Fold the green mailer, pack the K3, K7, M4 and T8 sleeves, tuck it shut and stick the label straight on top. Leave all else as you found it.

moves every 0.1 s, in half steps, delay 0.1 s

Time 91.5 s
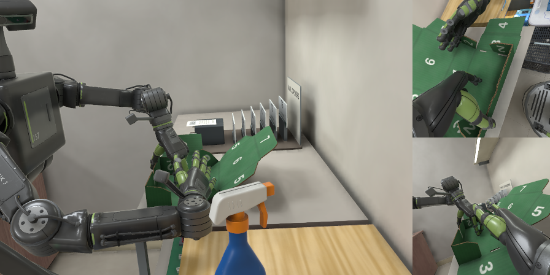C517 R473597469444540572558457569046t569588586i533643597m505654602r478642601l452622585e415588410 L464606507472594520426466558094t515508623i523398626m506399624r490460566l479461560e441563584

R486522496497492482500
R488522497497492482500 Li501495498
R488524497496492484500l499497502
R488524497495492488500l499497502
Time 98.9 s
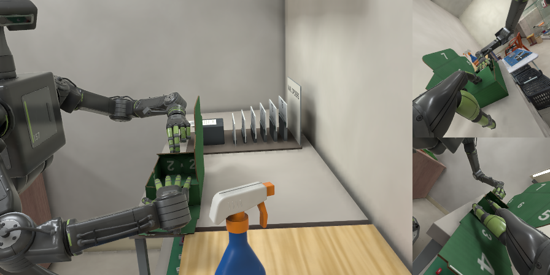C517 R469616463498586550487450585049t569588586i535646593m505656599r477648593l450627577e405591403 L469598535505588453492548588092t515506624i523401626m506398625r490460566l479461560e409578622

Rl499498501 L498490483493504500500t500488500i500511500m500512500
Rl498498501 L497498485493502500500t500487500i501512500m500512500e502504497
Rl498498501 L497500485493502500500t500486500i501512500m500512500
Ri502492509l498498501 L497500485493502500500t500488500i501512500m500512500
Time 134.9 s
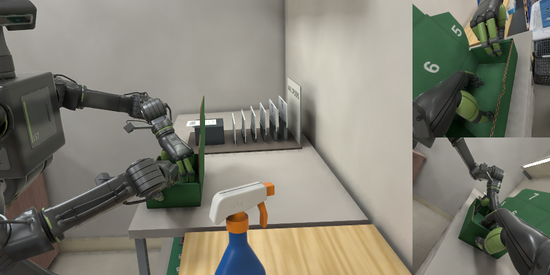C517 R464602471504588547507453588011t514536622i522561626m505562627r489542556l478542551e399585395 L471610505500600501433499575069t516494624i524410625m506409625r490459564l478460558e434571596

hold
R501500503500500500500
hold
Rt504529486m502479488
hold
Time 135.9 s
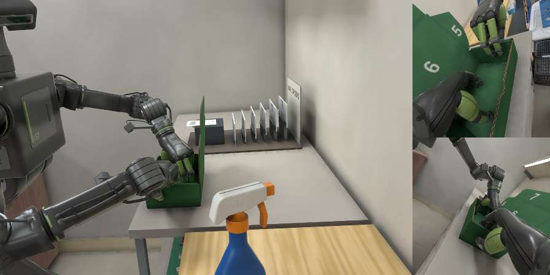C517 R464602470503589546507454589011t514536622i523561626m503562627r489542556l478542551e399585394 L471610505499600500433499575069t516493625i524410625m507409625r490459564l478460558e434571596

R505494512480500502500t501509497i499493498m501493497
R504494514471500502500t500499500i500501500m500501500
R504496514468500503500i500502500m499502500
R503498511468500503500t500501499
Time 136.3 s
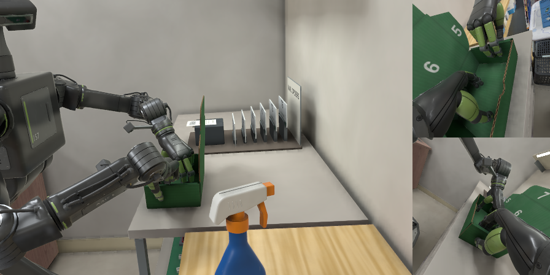C517 R464602471503595531507469595015t514533623i523562626m503562626r489542556l478542551e403582395 L471610505500600501433499575069t516494625i524410625m506409625r490459564l478460558e434571596

R503498511468500503500m500501500
R501500510466500503500
R501500510468500503500t501502500i501497499m504497498r501498510l501498508
R501500505481500501500t502508499i500494498m504493497r501498508l501498507
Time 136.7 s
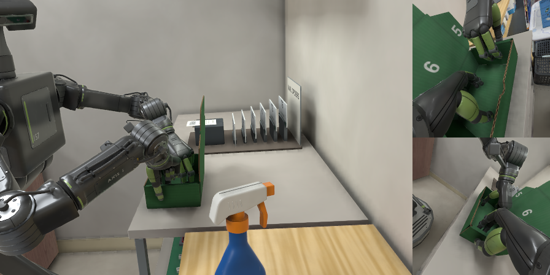C517 R464602472501600508508492599018t514531623i523563626m503564626r490542556l478541551e410577398 L471610505499600500433499575069t516494625i524410625m507409625r490459564l478460558e434571596

R501498503493500500500t502516496i500491497m502491496r500500503l501499503
Rt502520493i499491497m500491496r500500497l500500498
Rt502517495r500500497
Rt502514496i499493498m500493497r500500497l500501498
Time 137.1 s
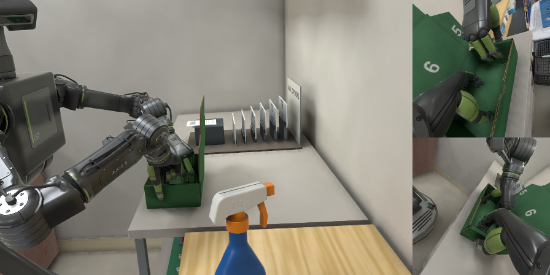C517 R464602472500600502508498600014t515533623i524561625m506562625r490541561l479540556e413575399 L471610505499600500433499575069t517494625i524410625m507409625r490459564l478460558e435571596

Rt501512497i499494499m500494498r500500497l501501498
Rt501509497i499496499m500495498l501501498
Rt501507498i499497499m500497499r500501497l500501498
Rt502505499i500498499m500498499
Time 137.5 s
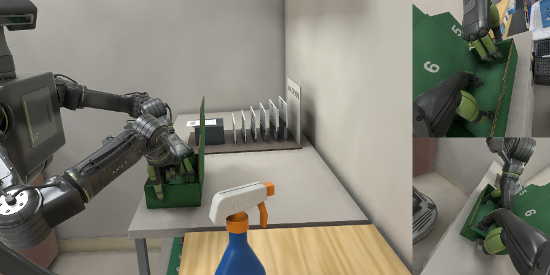C517 R464602472500600502508498600015t515532624i523561625m506562625r490541558l479541553e413575399 L471610505499600500433499575069t517494624i524410625m507409625r490459564l478460558e434571596

Rt502503499i500499499r499502499
Ri500499500r499501501l500500501
R499498502t501503499r500500503l500499502
Rt502512496i499494498m500495498r500499503
Rt503525491i498488496m499489496
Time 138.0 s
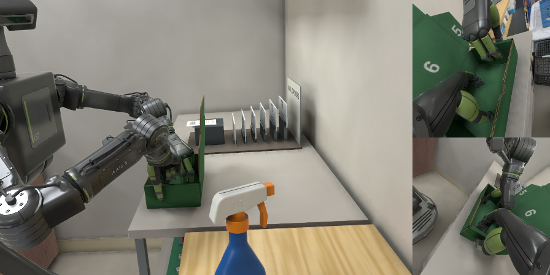C517 R464602472501600502508498600016t516531624i524562625m506562625r490542559l478541554e413575399 L471610505499600500433499575069t517494624i524410625m507409625r490459564l478460558e434571596

Rt505535483i497483493m499483492r500500499l501500499
Rr500501498l501501498
Rt505534483r500501497
R500498504m499483492l500501498
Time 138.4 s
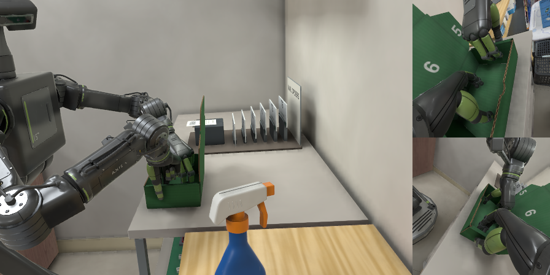C517 R464602472500600502508498600012t515534623i522561625m506561625r490542558l479541553e413575399 L471610505499600500433499575069t516494624i524410625m507409625r490459564l478460558e434571596

R501498503507500500500r500501498
R500498500519500499500
R501498498529500498500
R501498498532500497500t506533483i499484494m501485493
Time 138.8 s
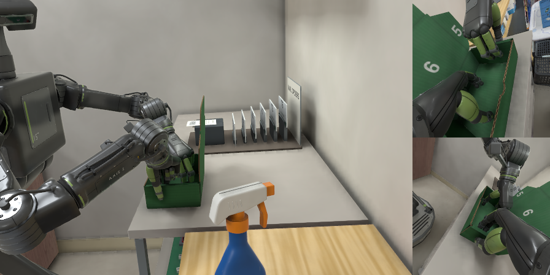C517 R464602472501600509507491599011t515534623i522560625m504561625r490543556l478542551e411577398 L471610505499600500433499575069t516494624i524410625m507409625r490459564l478460558e434571596

R500496500534502497500
R500496500534502497500
R499496502534500497500m499485492
R500496504534500497500
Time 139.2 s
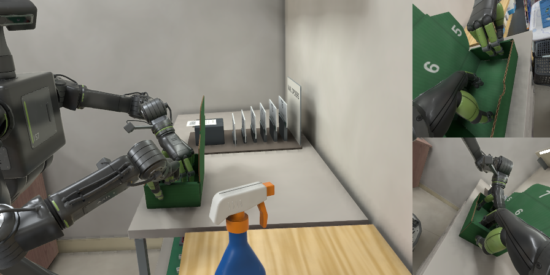C517 R464602471503594534507466594004t516538621i524557624m506557624r490543556l478542551e403582395 L471610505500600500433499575069t516494624i524411625m507410625r490459564l478460558e434571596

R500494504527500497500
R500494507514500499500t506528486i497488495m499487493
R501492510507500500500e498498499
hold
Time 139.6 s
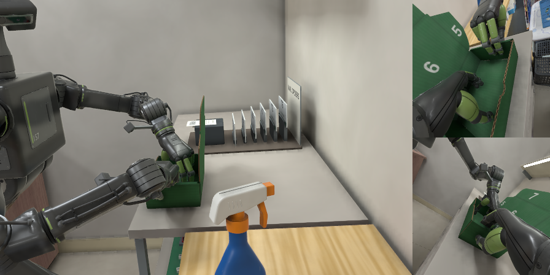C517 R464602470503588547507453588004t516539621i523557624m506558625r490543556l478542551e399586395 L471610505500600500433499575069t516494624i524411625m507410625r490459564l478460558e434571596

hold
hold
R500496512488500500500t505522490i499490496m500490495
R501500514476500502500t505518493i499492497m500492496
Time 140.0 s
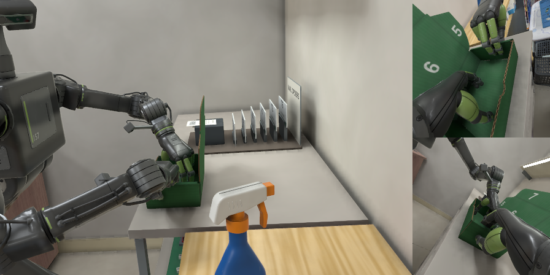C517 R464602470503589546507454588004t516539621i523557624m506558625r490543556l478542551e399585394 L471610505499600500433499575069t516494624i524411625m507410625r490459564l478460558e434571596

R500504516470500504500t504515495i499494498m499494497
R500506516468500503500t504513495i499496498
R500512516468500503500t504512496i499497499m500496498
R500516516468500503500t504511496i500498499m500497498
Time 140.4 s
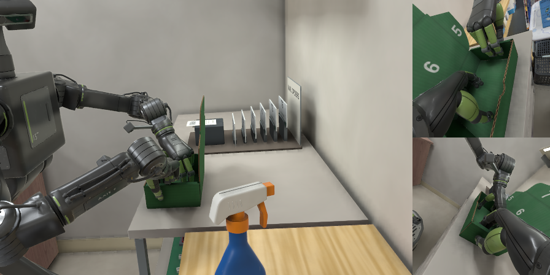C517 R464602471503597525508475596005t516538622i523557624m505557624r490543556l478542551e404580395 L471610505500600500433499575069t516494625i524411625m507409625r490459564l478460558e434571596

R500518516467498504500t504511497m500498499
R501520514469498505500t503510497
R502516513480500502500t503510497i500499500
R499512509i500501500m500499500
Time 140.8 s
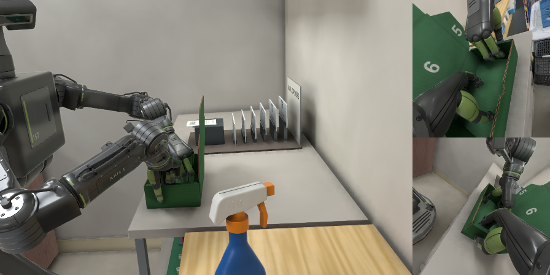C517 R464604471501600503507496600006t517536622i524556624m505557624r490543556l478542551e411576398 L471610505499600500433499575069t516494625i524410625m507409625r490459564l478460558e434571596

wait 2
Ri499497499
Rt501508498i499498500m501500500
R499506509t500503499i500499500m501500500
R498500508t500499500i501502500m500501500
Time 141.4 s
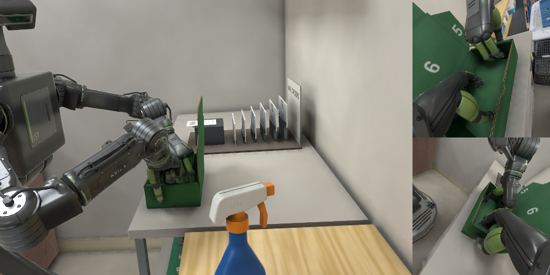C517 R464604471502600502508498600006t518536622i523556624m506557624r490543556l478542551e412576399 L471610505500600501433499575069t516494625i524410625m507409625r490459564l478460558e434571596

R499496506t500497500i501505500m499503500
R501490505t501496500i500507500m499506500
R502480504t500484501i500517501m500518501r500499502l500498504
R501472503t499481501i500515501m501517501r500498506l500499503
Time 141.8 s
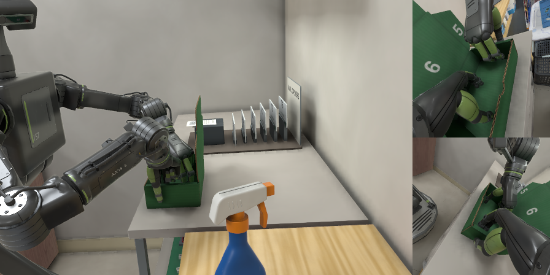C517 R464603472501600502507498600015t517531623i524561624m505560624r490543556l478542551e413576399 L471610505499600500433499575069t516494625i524410625m507409625r490459564l478460558e434571596

R499466502t498487501i500511501r500499504l501498506
R498460499t499496500l501499504
R499450495502504501500t499501500i500502500r500498504l500500503
R501444487503508499500m500501500l500500502
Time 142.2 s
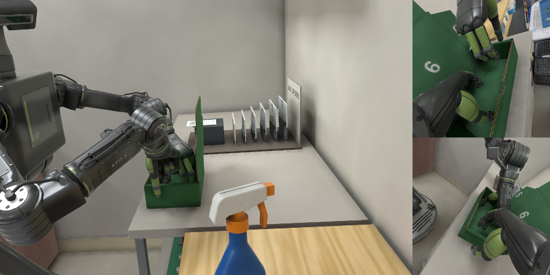C517 R464596472501600502507498600047t516514624i524576625m506577625r490542561l479539557e414573399 L471610505499600500433499575069t516494625i524410625m507409625r490459564l478460558e434571596

R506456469508516498500i500501500l500500502
R512472451516522496500r500500502
R513482441519526495500
R515482442519528495500r500501501
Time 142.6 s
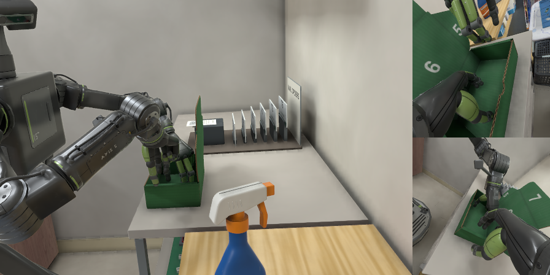C517 R465587466503600509518491598047t515516624i524577625m506578625r490539565l478539559e410570394 L471610505499600500433499575069t516494625i524410625m507409625r490459564l478460558e434571596

R516482445519530495500e441490461
R516484445517530494500e442486464
R518484446516528496500e446486469
R526486448517526498500
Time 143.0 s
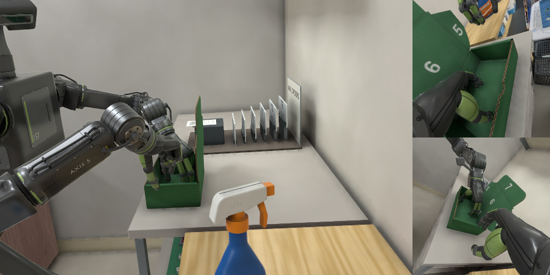C517 R469583453511597521538476589047t515516624i524577625m506578625r490540566l478539559e397568385 L471610505499600500433499575069t516494625i524410625m507409625r490459564l478460558e434571596

R552492458508518509500
R579504476501508522500
R593512496495500529500
R587518509492498530500
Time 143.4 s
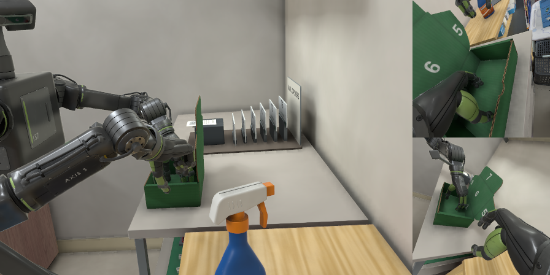C517 R479582444508596527551473581047t515516624i524577625m506578625r490540566l478539559e400568387 L471610505500600501433499574069t516494625i524410625m506409625r490459564l478460558e434571596

R556526528493498519500
R522536543496498507500
R504540549
R498536547 L496528511
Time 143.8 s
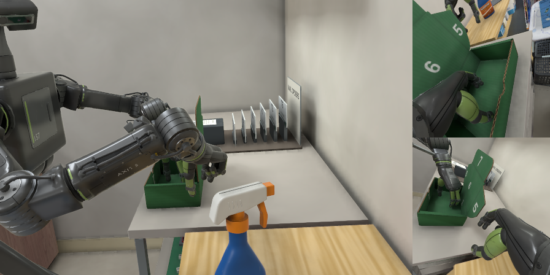C517 R491588449493597524553483583047t515516624i524577625m506578625r490540566l478539559e415568398 L471610505499600500433499575069t517494625i524410625m507410625r490459564l478460558e434571596

R481526533502502497500
R463512516507504492500
R455508506513506485500
R454508508519508479500e422520455
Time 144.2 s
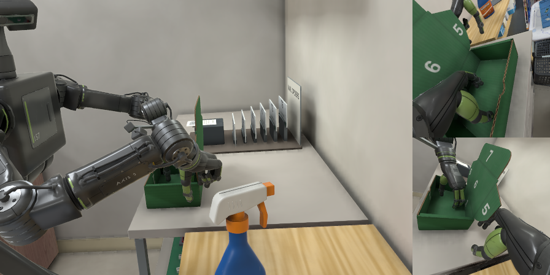C517 R487594455496596526554480582047t515516624i524577625m506578625r490540566l478539559e411573397 L471610505499600500433499575069t517494625i524410625m507409625r490459564l478460558e434571596

R455508518522510474500
R457508526522510474500
R464504535522508474500
R472500537520506473500
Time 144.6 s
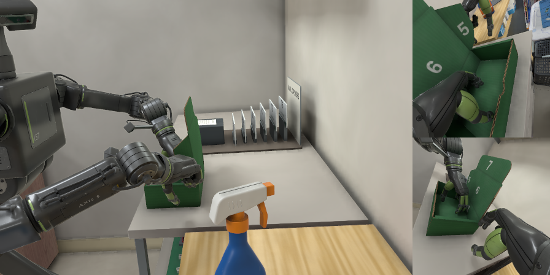C517 R479596458515591540555459573047t515516624i523578625m506578625r490540566l478539559e395578388 L471610505499600500433499575069t517494625i524410625m507410625r490459564l478460558e434571596

R481496540520506473500
R490494538518506476500i502501501
R496494535515504478500 L497528510
R501494531512504484500
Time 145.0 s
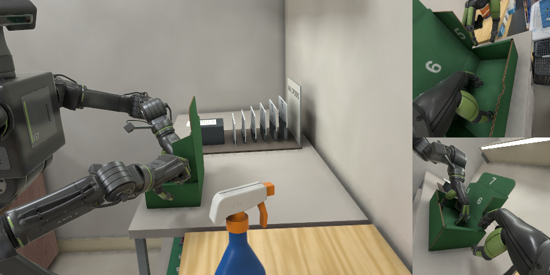C517 R475595466534579551548439563046t515516624i523576625m506578625r490540566l478539559e386583387 L471610505499600500433499575069t517494625i524410625m507409625r490459564l478460558e434571596

R503494523509502489500i501501500
R501496514504500493500i499501499m501503501
R486496501m501504501
R469494489i499500500
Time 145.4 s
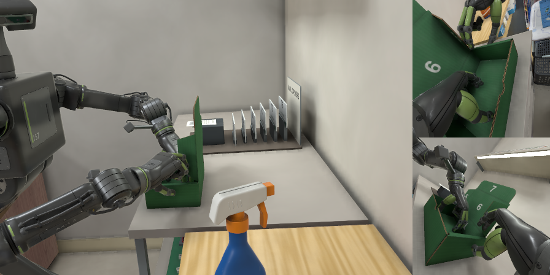C517 R475593470542572555544431557046t515516624i525578626m506575625r490540566l478539559e384587389 L471610505499600500433499575069t517494625i524410625m507409625r490459564l478460558e434571596

R458484485496494502500m501503501
R454472487493488505500
R456460493488484509500
R460456498487484511500
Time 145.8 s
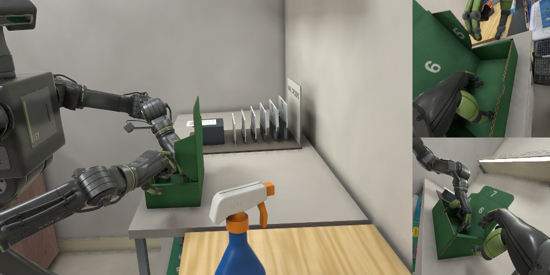C517 R466590467539574555542432560048t515516624i524578626m507579626r490540566l478539559e378582384 L471610505499600500433499575069t516494625i524410625m507409625r490459564l478460558e434571596

R477470500492488507500m499499499
R492490502
hold
hold
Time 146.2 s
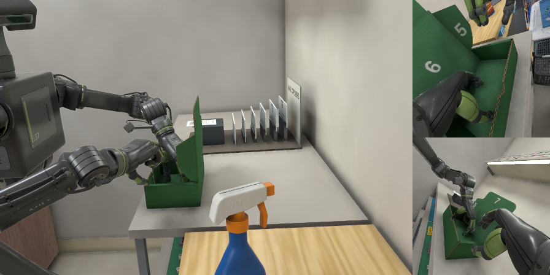C517 R460584466531579553540438568047t515516624i524578626m506578625r490540566l478539559e378576381 L471610505499600500433499575069t517493625i524410625m507409625r490459564l478460558e434571596

hold
R503500502499500502500
R502494501t500488500i500512500m500512500 L497512510
R499486502t500487500i500513500m500513500 L497482510
R496480502 L494446510
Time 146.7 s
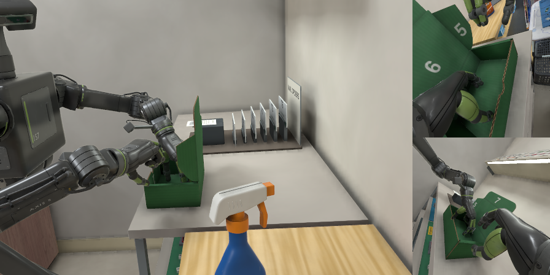C517 R460584466530579553540439568053t515513624i524581626m506581625r490540566l478539559e378575381 L471610505499600501433499575069t516493625i524410625m507408625r490459564l478460558e434571596

R494478503t500496500 L491412508t500502500i500499500r500500502l501500501
R493478512497504501500 L488406516498502499500
R496478528492510507500 L491414532495504497500
R499482546486514513500 L499434557491508495500
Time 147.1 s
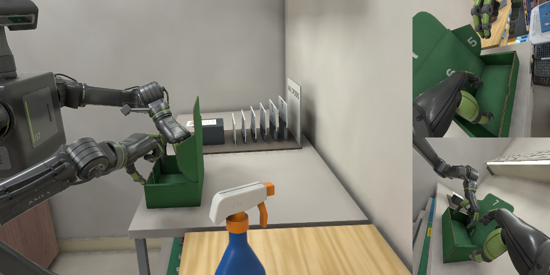C517 R460580467531580552541439568073t515503624i524590626m506591625r490540566l478539559e379573380 L470595507499600500434499575072t515497625i524409625m506410625r490459566l479460559e436564598

R503490559482520515500 L509462584487512490500
R508498567479524516500 L515482601484514488500e431500596
R510498566479526516500 L515490606483516490500
R514502559479524516500 L514490603483516490500
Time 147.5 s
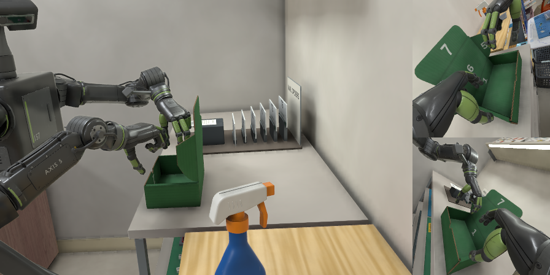C517 R460579477528588538556453568073t515503624i524590626m506591625r490540566l478539559e393573385 L471586523506599491440510579072t515497625i524409625m506410625r490459566l479460559e426562614

R516514553478520517500 L516490600484514488500
R521532544476514521500 L518490601484514488500
R528550535474506524500 L518490601484516488500
R533562526476502525500 L513492577487512490500
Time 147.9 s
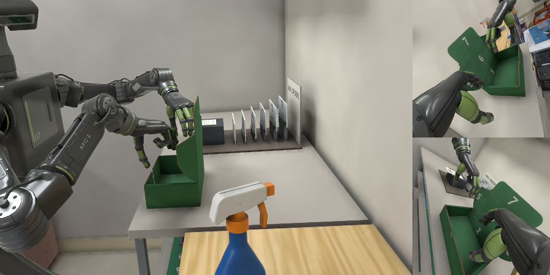C517 R464582488519596519571473565073t515503624i524590626m506591625r490540566l478539559e413576399 L475584545512597478450525583072t515497625i524409625m506410625r490459566l479460559e409562629

R533566523476500525500 L505494535493506496500
R525564517481500521500
R514560508489500512500
R503554502495500504500
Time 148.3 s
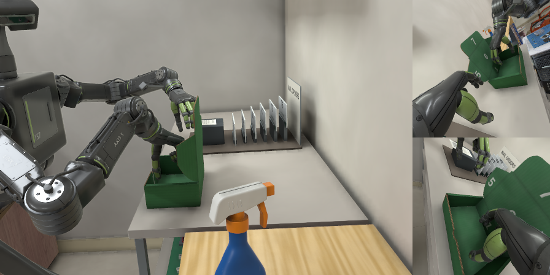C517 R470597494501600502574498567073t515503624i524590626m506591625r490540566l478539559e423577411 L477583555514595471456533584072t515497625i524409625m506410625r490459566l479460559e402562632

R500548500
R498536499
R498516499
hold
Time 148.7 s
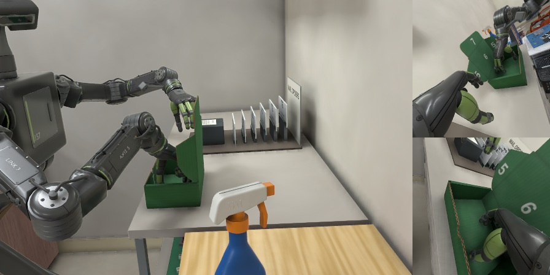C517 R471607494499600499574501567073t515503624i524590626m506591625r490540566l478539559e421581412 L477583555514595471456532584072t515497625i524409625m506410625r490459566l479460559e402562632

L498498499
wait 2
R498498496
R499498495 L494498499
R499498495 L492498498
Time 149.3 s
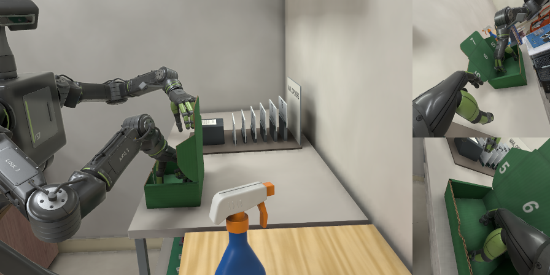C517 R471608494499600499574501567073t515503624i524590626m506591625r490540566l478539559e421581412 L477583555514595471456532584072t515497625i524409625m506410625r490459566l479460559e402562632

R498498496
hold
hold
hold
R498508499
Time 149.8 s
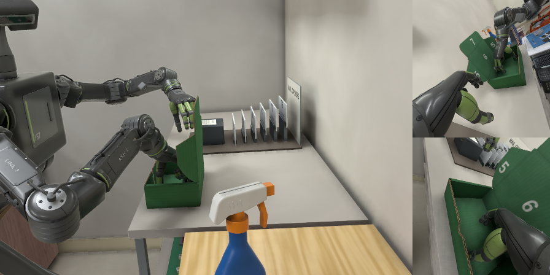C517 R471608493499600500574501567073t515503624i524590626m506591625r490540566l478539559e421581412 L476583555514595471456532584072t515497625i524409625m506410625r490459566l479460559e402562632

R498516499
R497524498
R497528498
R498530496
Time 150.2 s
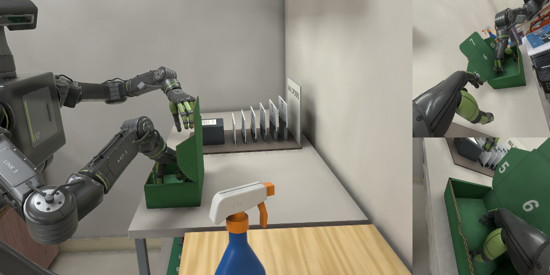C517 R471608494501600501574499567073t515502624i524590625m506590624r490540566l478539559e420582411 L476583555514595471456532584072t515497625i524409625m506410625r490459566l479460559e402562632

R496530495m501502501
Ri500502500
Rt500502501m501503502
L508498498502500501500t500496500i500506500m500506500
R496532495 L543500493505502512500t500490500i500512500m500512500
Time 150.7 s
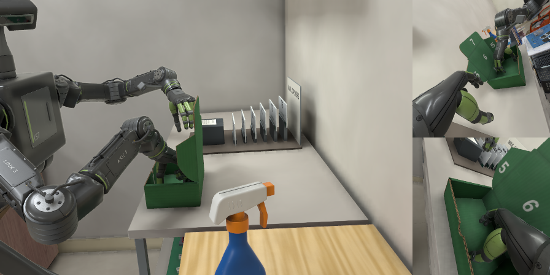C517 R471608494501600501574499567073t515502624i524590626m506589625r490540566l478539559e420582412 L476583555514595471456532584072t515497625i524409625m506410625r490459566l479460559e402562632

Rm501504502 L581504484508506523500t500490500i500512500m500511500
R496534495 L596510477508506526500t500491500i500505500m500505500e606496420
Ri500499500 L588514472509504524500t500498500i500503500m500502500
R494532494t500503500m500505502 L551524465506502513500t500498500
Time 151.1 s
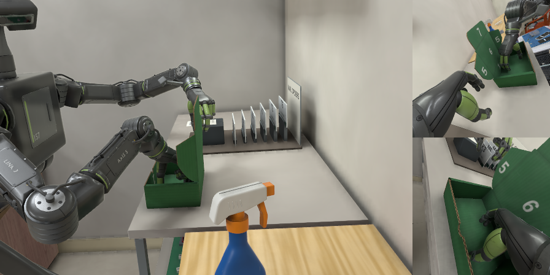C517 R471608494501600500574499567074t515501625i524591625m507589625r490540566l478539559e420582412 L491584552498597475455521587050t515486625i524421625m506421625r490459566l479460559e418563621

Rm500506502 L516534456502502504500t500498500i500503500m500503500r500500499
L499538453t500489498i499506499m500506498r500500497l500500498
R495530497t499504500m500507502 L494536455t500499500i500499500m499500500r500501500l500501500
L478526474498498496500i500498500m500498500
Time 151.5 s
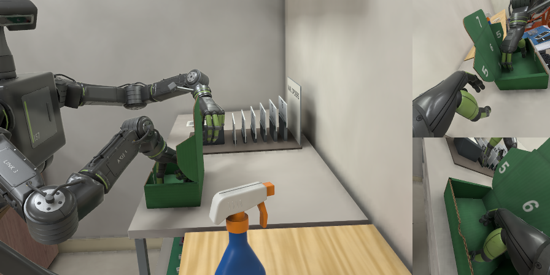C517 R471608494501600500574499567073t515502624i524590625m506589625r490540566l478539559e420582412 L495592543494597477455518588039t515480624i523426625m506426624r490459565l479460558e426564612

L464512495492496493500m500497501r500500501l500500501
Rm500507502 L456506504485492487500
Rm500508502 L454508499479490481500
Rt500504501 L455510490475490479500
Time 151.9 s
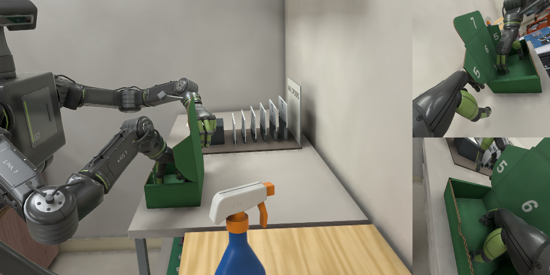C517 R471608494501600501574499567073t515502624i524590625m506589625r490540566l478539559e420582412 L489594541500596472454525585046t515484625i523422625m506422625r490460566l479461559e420569618

R496530495t500505501 L458508480474492478500i501501500e441520538
Rm501509502 L462504474474494478500
L470502469475494479500i502500500
Rm501509502 L479498465477494480500
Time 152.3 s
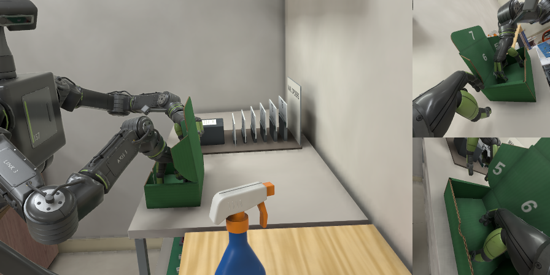C517 R471608494501600500574499567073t515502624i524590625m506589625r490540566l478539559e420582412 L480596537520586454454550574046t515484625i523423625m506422625r490460566l479461559e407573626

Rt500505500m501510502 L486496464479494481500i502499500
L492494465482496483500
L499494469486496485500
L503496479490498490500i501498501
